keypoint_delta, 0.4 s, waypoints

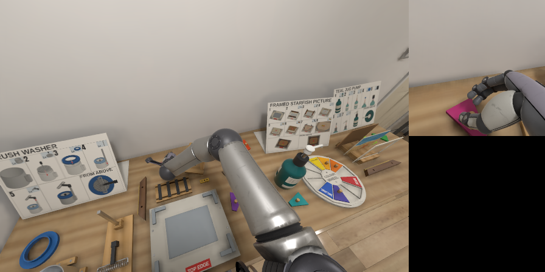R -207 629 440, -57 77 28, 45 0 89, 21, tips 13 22 105, 20 56 105, 6 56 105, -8 34 55. Base. Camera 699, 0 71 70, 100 0 0

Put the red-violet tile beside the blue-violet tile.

R508532508497499498501498506t500498500i500503500m500503500r500500500 B500500500
